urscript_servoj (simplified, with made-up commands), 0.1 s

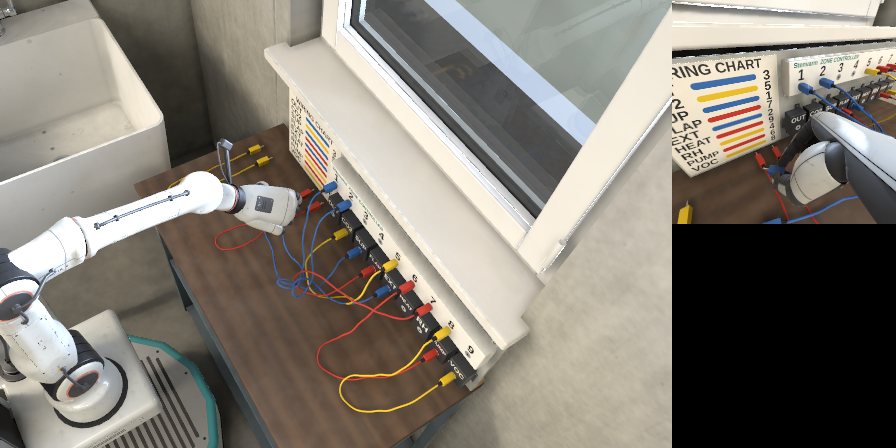R joints -13 -6 118 -47 31 92, 659 106 65, 41 40 -82, 69 -73 -1, 0, tips 23 51 175, 23 82 177, 9 64 89, -14 61 80, -31 59 72. Torso joints 179. Base. Camera 226 -631 1248, 35 43 -83, 83 -56 7
servoj([-0.2242, -0.1045, 2.0563, -0.8136, 0.5378, 1.6096])
rq_move(255)
set_thumb([0.023, 0.051, 0.175])
set_index([0.023, 0.082, 0.177])
set_middle([0.009, 0.064, 0.089])
set_ring([-0.014, 0.061, 0.080])
set_little([-0.031, 0.059, 0.072])
set_torso([0.179])
set_base([0.000, 0.000, 0.0000])

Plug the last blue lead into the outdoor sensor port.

servoj([-0.2907, -0.0780, 2.0211, -1.0411, 0.7265, 1.8529])
set_thumb([0.024, 0.068, 0.169])
set_index([0.026, 0.065, 0.170])
set_middle([0.009, 0.063, 0.089])
set_ring([-0.014, 0.062, 0.079])
set_little([-0.030, 0.059, 0.073])
set_base([0.000, 0.000, 0.0001])
